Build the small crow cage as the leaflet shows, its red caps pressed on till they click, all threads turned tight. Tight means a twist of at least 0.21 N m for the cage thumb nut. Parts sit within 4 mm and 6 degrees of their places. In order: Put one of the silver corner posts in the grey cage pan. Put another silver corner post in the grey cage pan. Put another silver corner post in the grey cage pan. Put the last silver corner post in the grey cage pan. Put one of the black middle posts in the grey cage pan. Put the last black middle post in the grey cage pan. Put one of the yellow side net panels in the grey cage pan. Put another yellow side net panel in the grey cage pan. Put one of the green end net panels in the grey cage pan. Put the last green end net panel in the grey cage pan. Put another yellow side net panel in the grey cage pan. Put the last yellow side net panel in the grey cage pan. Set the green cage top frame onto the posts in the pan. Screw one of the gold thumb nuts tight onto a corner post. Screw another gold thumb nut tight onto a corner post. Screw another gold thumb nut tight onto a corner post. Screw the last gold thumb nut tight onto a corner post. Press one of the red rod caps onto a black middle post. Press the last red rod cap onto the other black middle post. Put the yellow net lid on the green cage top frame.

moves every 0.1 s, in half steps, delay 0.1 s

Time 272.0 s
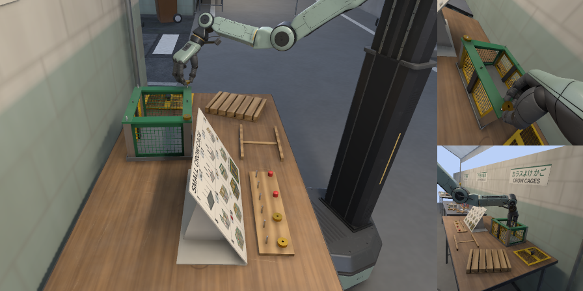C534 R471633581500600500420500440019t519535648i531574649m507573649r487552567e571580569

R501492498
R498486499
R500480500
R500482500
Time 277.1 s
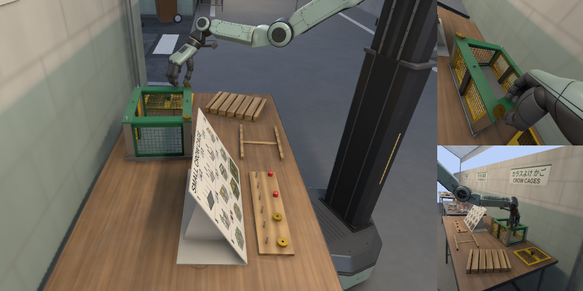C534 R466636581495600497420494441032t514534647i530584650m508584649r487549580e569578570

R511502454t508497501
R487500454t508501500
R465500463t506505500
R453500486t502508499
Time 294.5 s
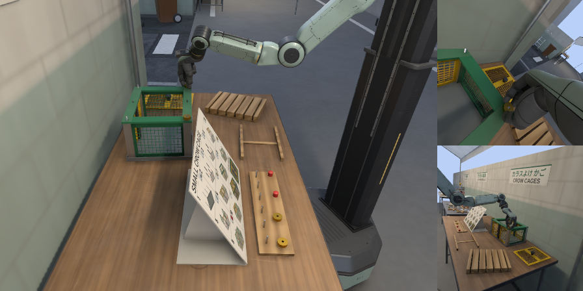C534 R471637580499600500458500591019t517535648i531571650m507574650r487552567e573588546

hold
hold
hold
hold
hold
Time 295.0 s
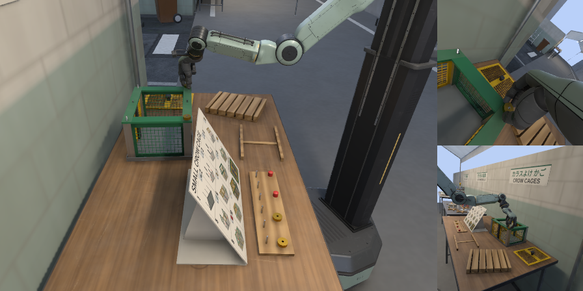C534 R470637580500600501465499594019t517534648i531571650m507574650r487552567e571586545

hold
R503502504498520499500
R503502504498538499500
R505502504498544499500m500487494
R510500503498542499500t492519493i499490496m500488495
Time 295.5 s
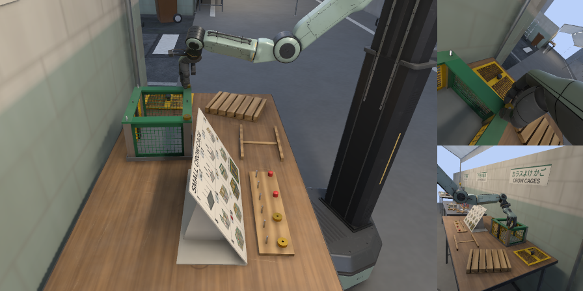C534 R470637580499600500477500597012t530540647i530569649m507574650r487552567e567583545

R512500497499526497500t488508498
Rt488507498i499492497m500490496
hold
Rt489508498i498491498m500489496
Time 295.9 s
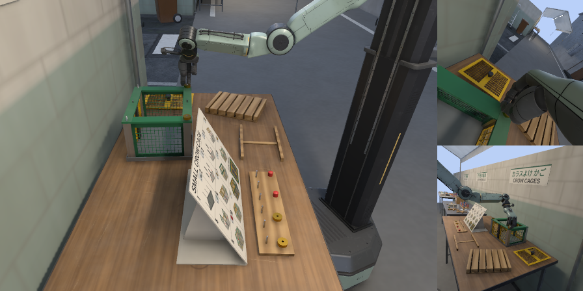C534 R470636581499600500497500600000t534553643i530566648m508571649r487552567e562576545

Ri499490497
Rt489509497m499488495
Rt489510496i499489496m499487495
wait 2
R511504492t490507498i498491497m499489495r500500501
R511502492t488494502i499503500m499500498r500498506
Rt487479504i501511500m500511499
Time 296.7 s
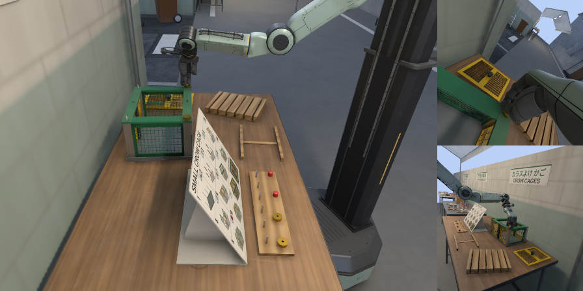C534 R470636581499600501497499600000t534553644i531566649m509570650r487552567e562576545

Rt489473505i501518501m500514500r500497509
Rt487469505i501516501m500514501r500498508
Rt485466505m500506501r500499506
Rt483474502
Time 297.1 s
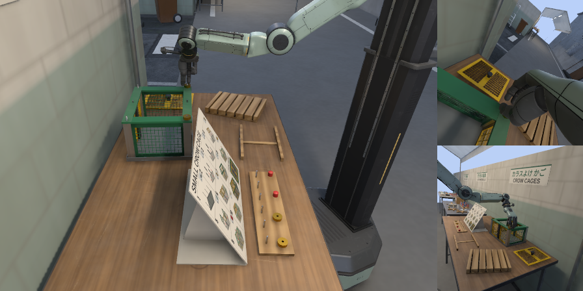C534 R470636581499600500498500600025t530539647i531582650m509584650r487548577e562576545

R499502497498496499500t492495500
R496502500498478499500t499507500
R497504501499456497500t504510500
R501502498499440497500t504507500
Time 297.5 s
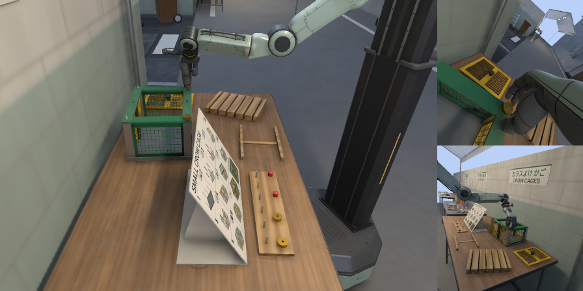C534 R471637580500600500490500599047t516520649i531585650m509585650r487548580e564579545

R501498498498432499500
R501500498499430502500
R500502500499432502500t500501500
R500500500499436502500
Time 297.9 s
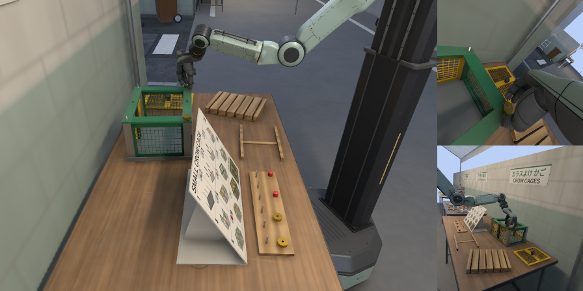C534 R471637580502600500444501583040t519526649i531585650m509585650r487548580e575589547

R499498502499444502500
R500500500499464502500
R500500500499486502500
hold
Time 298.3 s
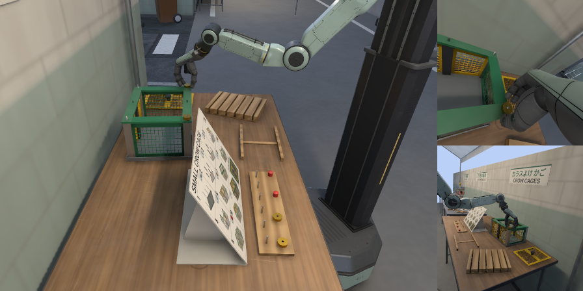C534 R471637580501600501416501555040t519527649i531586650m509585650r487548580e581594551

hold
hold
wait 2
Rt500503500i500496500m500497500
Rt500505500i500493500m500495500
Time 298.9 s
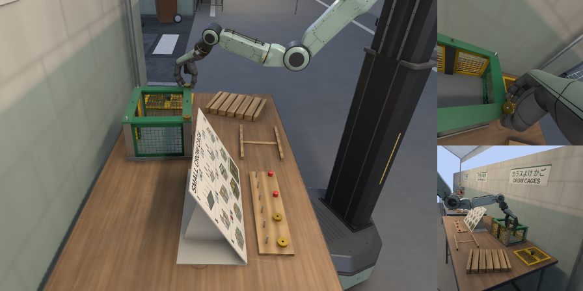C534 R471637580501600500416501554040t519527649i531586650m509585650r487548580e581594551

Rt500505500m500495500
Rt500505500i499493500m500495500
Rt500500499i500493500m500495500
Rt500499500i500493500m500495500
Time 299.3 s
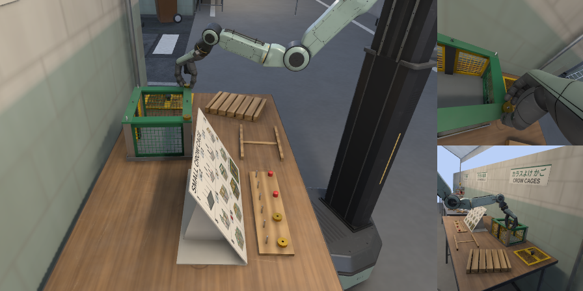C534 R471637580501600500416501554029t520531649i531578650m509580650r487548580e581594551

Ri500493500m500495500
Ri500498499m500495500
Rm500495500
Rt500504499i499496499m500499499
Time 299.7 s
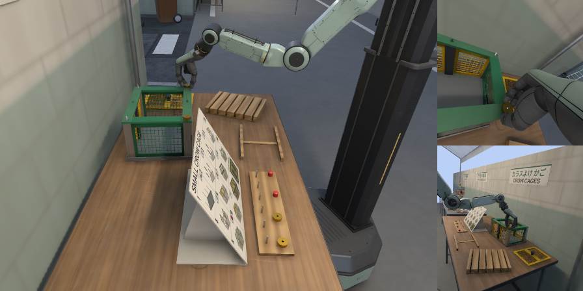C534 R471637580501600500416501554024t519530649i531572651m509574650r487548580e581594551

Rt501517496i498489498m499493497r500500498
Rt503529491i497484495m499488494r500500496
R501500498500504500500t502526493
R503500499500520500500t502526492i497485494r500500496
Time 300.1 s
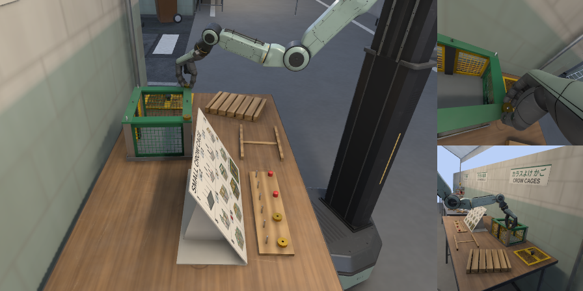C534 R471637580501600500416501554020t520532649i531571651m508572650r487548578e581594551

R502500501499536502500t502528491i497484494m499487494r500500497
R502500501500550500500t504532489i497482493m499485493r500500497
R504500502500558500500t506533488m498484492r500501497
R503500504500560500500r500501497
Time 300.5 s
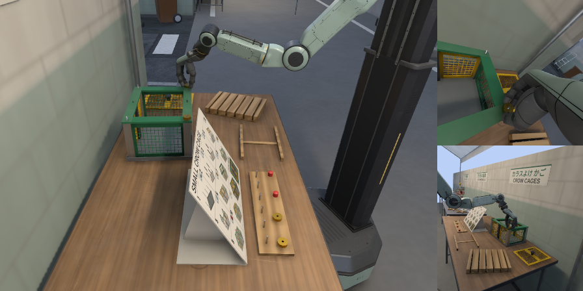C534 R470637580500600500431500573019t515533648i531569650m509574650r487548573e579592549

R504500502501558498500t511532489m499482492r500501497
R503498504501550498500t513531489m500483492r500501497
R503498504499540497500
R505498503499522497500t517531490r500501498
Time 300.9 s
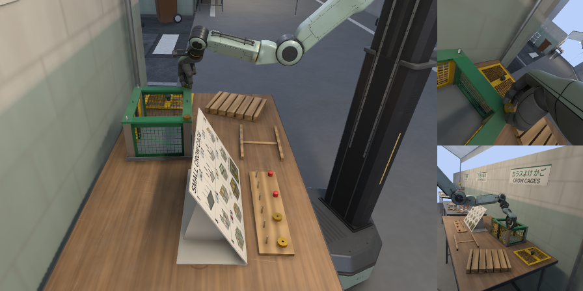C534 R470637580499600500467500594016t510535647i532566649m509573650r487550569e571586546

R505498503501508498500t520531489r500502499
hold
Rt522532489m498481491
hold
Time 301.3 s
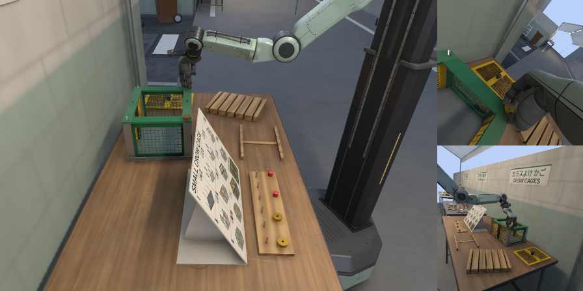C534 R470637580500600500475500597015t509536647i532566649m508574650r487552568e568583545

Rt522532489i495486494
hold
Rt522532488i495485493
hold
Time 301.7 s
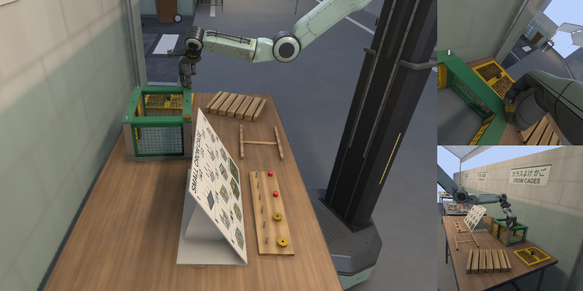C534 R470637580500600500475500597016t511535647i532566649m506574650r487552568e568583545

hold
Rt514522494i497489496m501488495
R506496505t503505499i499497499m500497499
Rt499500500i500501500m499500500
Rt500499500m499500500
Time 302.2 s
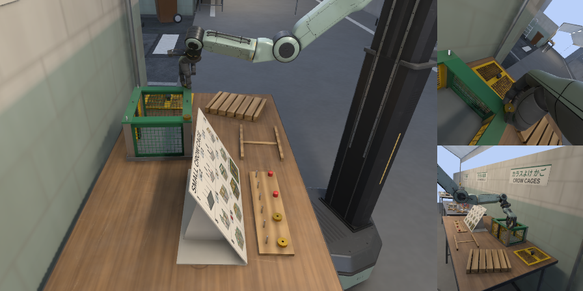C534 R470637580500600500475500597018t512534648i532567650m507574650r487552568e568583545

Rm500501500
R505496503t501500500i499500500
R500488496t500498499i499502499m500504499
R496478489t503495500i500509499m500507500r500498504
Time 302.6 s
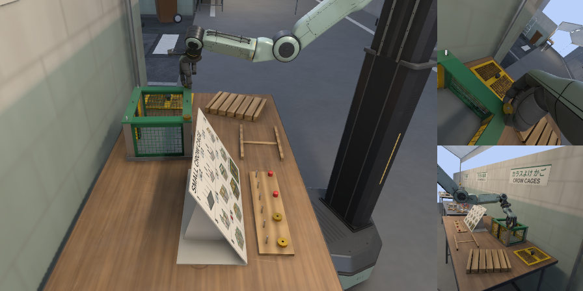C534 R471637581500600500476500597023t512531648i532571650m506575650r487552568e568583545

R505458476500496500500t505492500i500517499m501510500r500499506
R519444460500494500500t506495501i499514500r500499506
R532450438500490500500t504499501i499507501r500499506
R539466419500486500500m501501500r500498505
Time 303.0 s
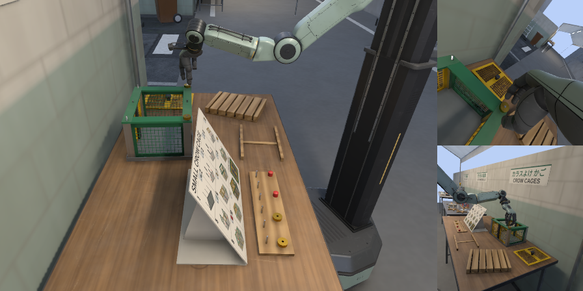C534 R472628576500600500474500597041t517525648i532585649m507585650r487551573e569585543

R543496416498486499500i500499500r500498505
R539522423499488497500t501501500
R527530444499492497500
R517524466498494499500
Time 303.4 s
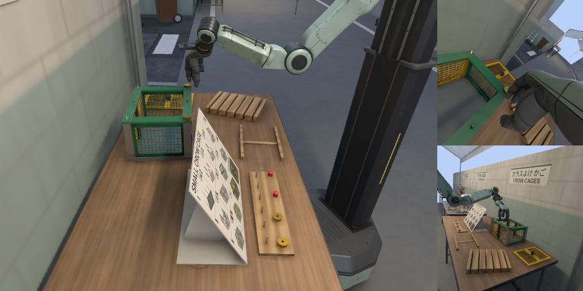C534 R481626558500600500465500594041t519526649i531586650m508586650r487548579e578593536

R508514484
hold
hold
hold
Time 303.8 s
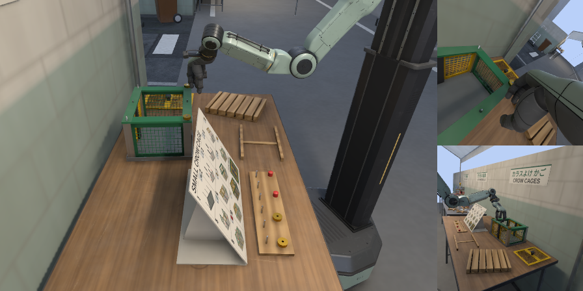C534 R483629554500600499462501593040t519526649i531586650m508586650r487548579e582595534

B503500498
B511500492
B523500483
B534499474
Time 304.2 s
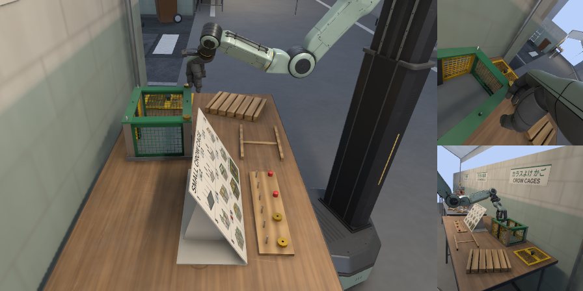C534 R481629555500600499464501593040t519526649i531586650m508586650r487548579e580595534

R494506499501500498500 B543499467
R495504502 B550498463
B554498460
B555498459
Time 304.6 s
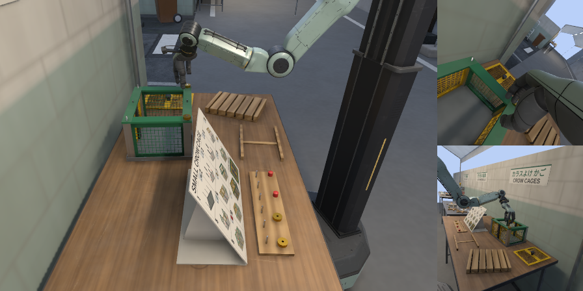C534 R464629567500600499474501597040t519526649i531586650m508586650r487548579e562595536

B554498460
B550498462
B543498468
B535499475
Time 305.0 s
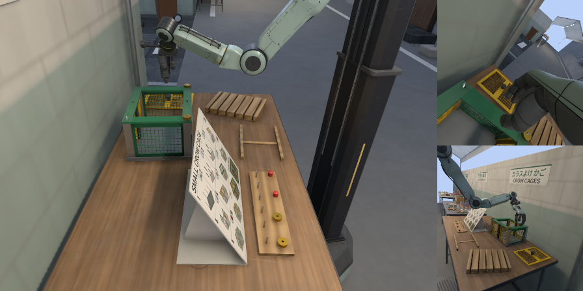C534 R446630582500600499486501599040t519526649i531586650m508586650r487548579e539595539

B524499483
R504496497 B512500491
hold
R505496498
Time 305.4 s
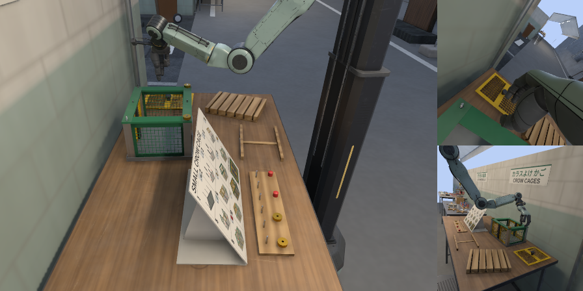C534 R439630588500600499490501600040t519526649i531586650m508586650r487548579e528594542

hold
hold
hold
hold
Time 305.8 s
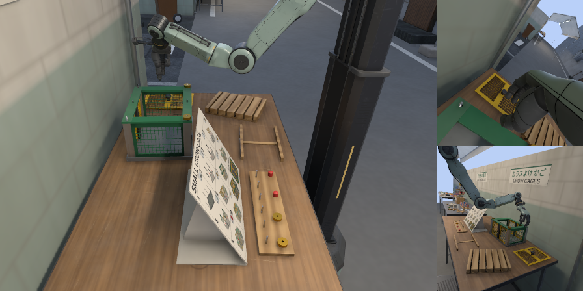C534 R440629588500600499490501600040t519526649i531586650m508586650r487548579e528595542

hold
hold
hold
hold
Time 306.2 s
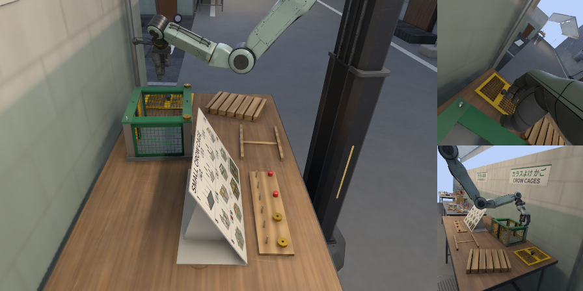C534 R440629588500600499490501600040t519526649i531586650m508586650r487548579e528595542

hold
hold
hold
R507496486500494500500
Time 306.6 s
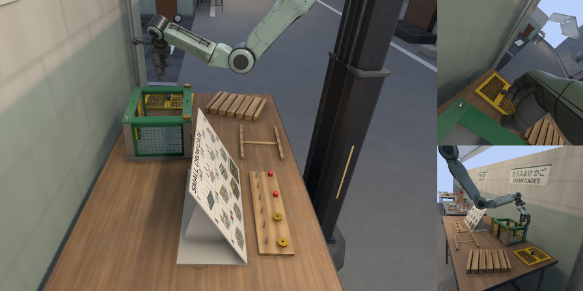C534 R440629588500600499490501600040t519526649i531586650m508586650r487548579e528595542

R513492469500488500500
R525484443500480500500
R537478418500472500500
R545474402500464500500
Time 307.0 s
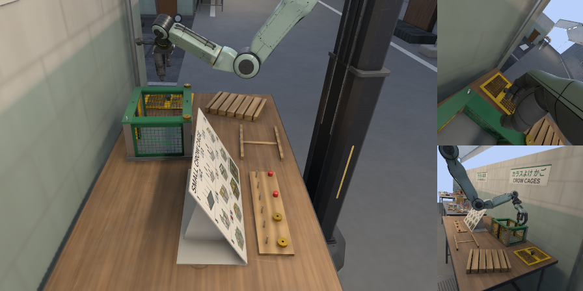C534 R444627579500600499479501598040t519526649i531586650m508586650r487548580e533598539

R548472392500460500500
R550470388498458499500
R551470389498458499500
R555470391498458499500
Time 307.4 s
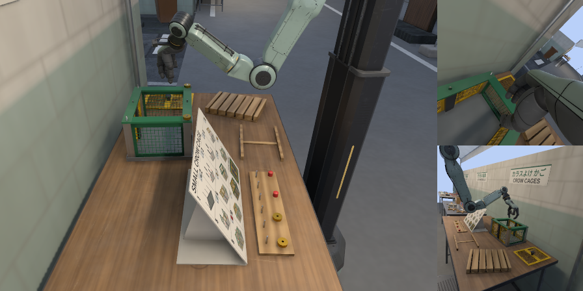C534 R454620555499600500450500587040t519526649i531586650m508586650r487548580e546605531

R557470392499458497500
R560474394499456497500
R564478395498454499500
R568482397498454499500
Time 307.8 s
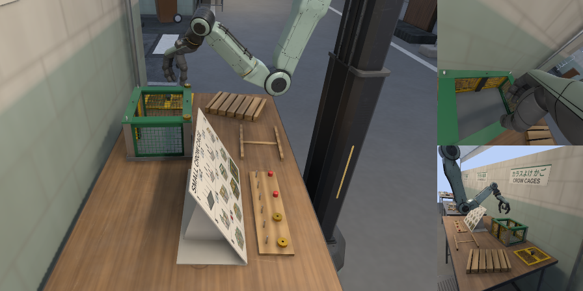C534 R467614532499600501425499566040t519526649i531586650m508586650r487548580e558609526

R569490398496452498500
R572496397497450496500
R573500395499450497500
R575502396498450499500
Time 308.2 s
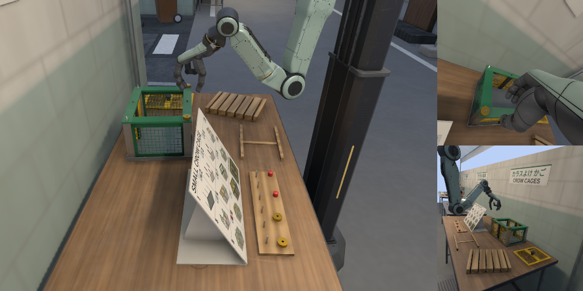C534 R483612510500600501406499535040t519526649i531586650m508586650r487548580e571612525

R574500398496448498500
R574500398496446498500
R574502398498448499500
R576504399499448497500
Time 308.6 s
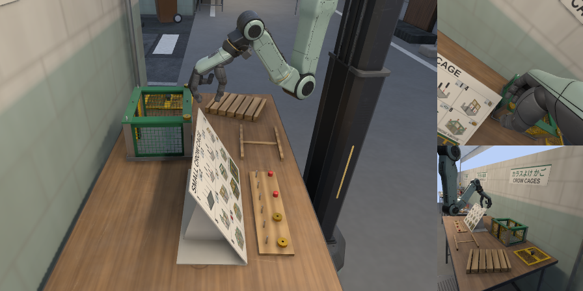C534 R499612487499600501400499496040t519526649i531586650m508586650r487548580e581613527

R575506401497446496500
R571518403497448496500
R568534411498452499500
R562558417498456499500
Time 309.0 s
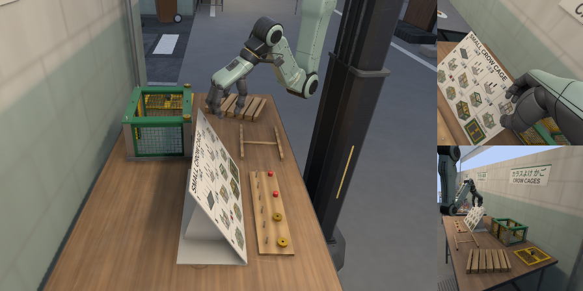C534 R515615466500600501409500459040t519526649i531586650m508586650r487548580e585613529

R560574422496460498500
R558584426496460498500
R558588430496462498500
R558590430497462496500
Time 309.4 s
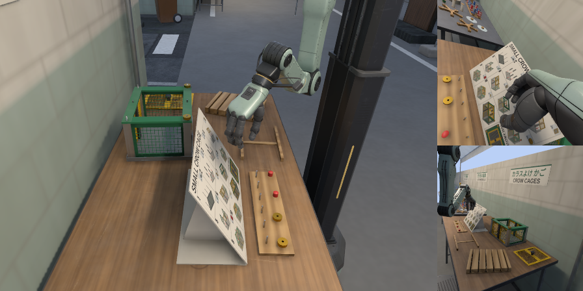C534 R528631450499600501426500433040t519526649i531586650m508586650r487548580e590613535

R560588431498462499500
R560588431498462499500
R562590432496462498500
R558586435496464498500
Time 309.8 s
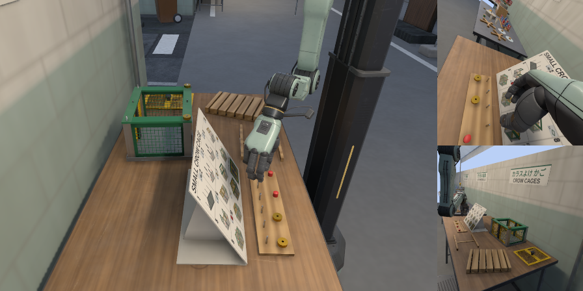C534 R541650435500600501448501414040t519526649i531586650m508586650r487548580e590613537

R554582439498468499500
R541570453498474499500
R529556467496482498500
R516538481496490498500
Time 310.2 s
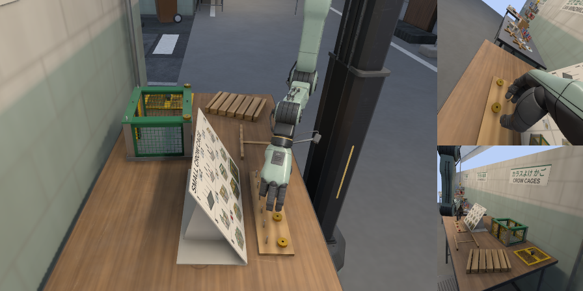C534 R552666423500600501469501405040t519526649i531586650m508586650r487548580e587613533

R505522494
R501510498
hold
hold
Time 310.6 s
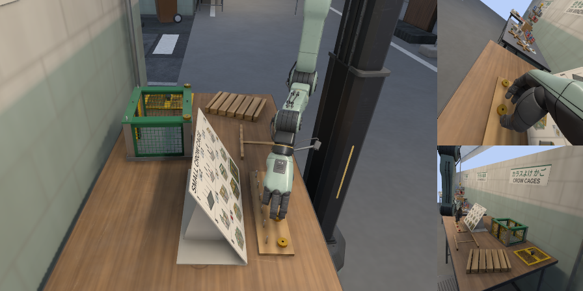C534 R553671421500600500471500404040t519526649i531586650m508586650r487548580e587613532

hold
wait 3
R500508500
R500516500
R500524500
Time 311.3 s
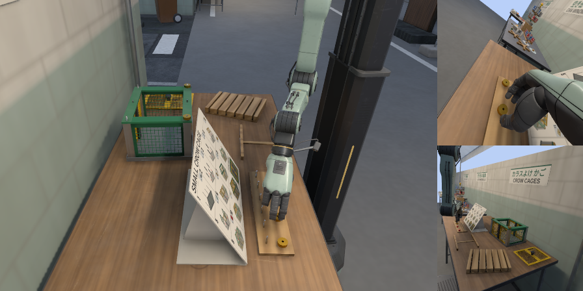C534 R553672421500600500471500404040t519526649i531586650m508586650r487548580e587613532

R501530498
R501526498
R500518500
hold
